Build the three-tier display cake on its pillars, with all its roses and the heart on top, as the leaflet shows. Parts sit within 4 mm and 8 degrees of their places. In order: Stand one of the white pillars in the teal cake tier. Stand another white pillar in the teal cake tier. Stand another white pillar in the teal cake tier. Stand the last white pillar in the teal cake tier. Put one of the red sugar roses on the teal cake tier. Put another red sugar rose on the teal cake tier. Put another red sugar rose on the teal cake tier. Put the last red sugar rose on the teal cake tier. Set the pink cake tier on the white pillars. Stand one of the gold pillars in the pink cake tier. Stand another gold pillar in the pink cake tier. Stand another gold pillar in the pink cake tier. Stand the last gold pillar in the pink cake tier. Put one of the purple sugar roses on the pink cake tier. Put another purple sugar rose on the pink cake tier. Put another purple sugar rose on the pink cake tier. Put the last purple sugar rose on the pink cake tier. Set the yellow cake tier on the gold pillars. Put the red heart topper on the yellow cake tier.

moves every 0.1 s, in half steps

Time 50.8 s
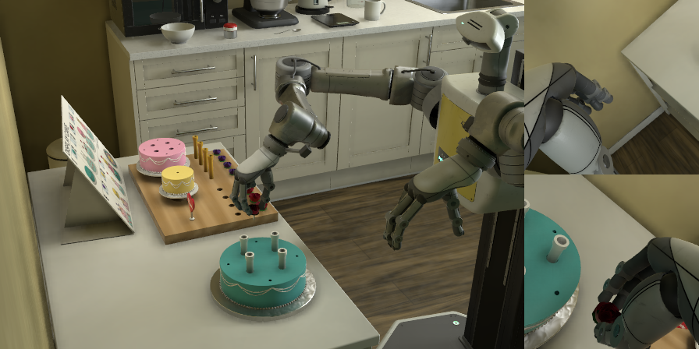C526 R493700602500600501408500462021t515530634i526566636m507569635r489546560e521650702 L568648492500600500597500523104t509510633i525388635m506387635r489387631e675622494

R513504427t498511497m500495498
R509508451t498511497
R505510472t498511497
Rt497511497e499504490
R502500500t497511497
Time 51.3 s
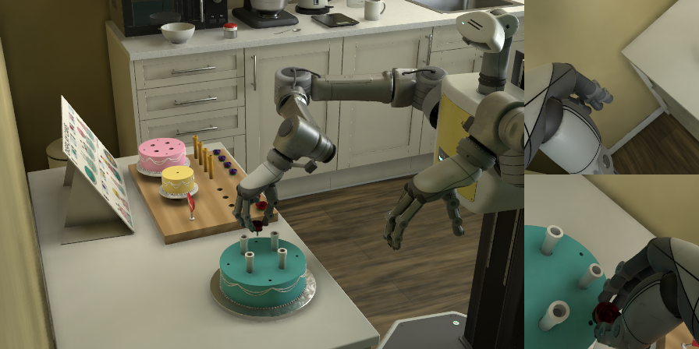C526 R495702590500600501408500462021t515530634i526566636m507569635r489546560e520652690 L568648492500600500597500523104t509510633i525388635m506387635r489387631e675622494

Rt497511497
R502500502498500500500t497511497
Rt497511497
R500500502t497511497
R498508502t497511497
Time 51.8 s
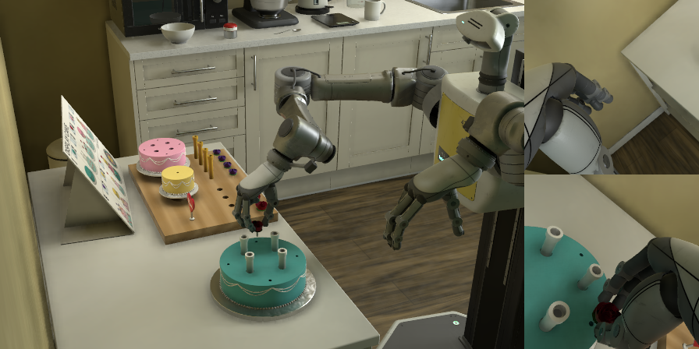C526 R495702589500600500408500462021t515530634i526566636m507569635r489546560e520652690 L568648492500600500597500523104t509510633i525388635m506387635r489387631e676621494

R496520502t497511497
R498524502t497511497
R500522502t497511497
R502522502t497511497
R502522502t496511497
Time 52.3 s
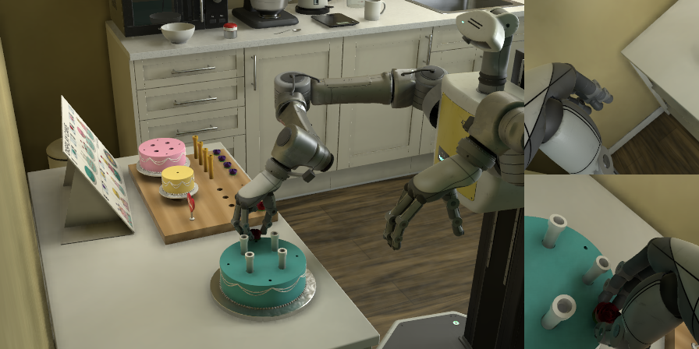C526 R494708589500600500408500462021t515530634i526566636m507569635r489546560e520656690 L568648492500600500597500523104t509510633i525388635m506387635r489387631e676621494

Rt496511497
R502502502t496511497
Rt496511497
Rt496511497
Rt497508498i499496499m500496499
R500500502t499503499i500499499m500499499
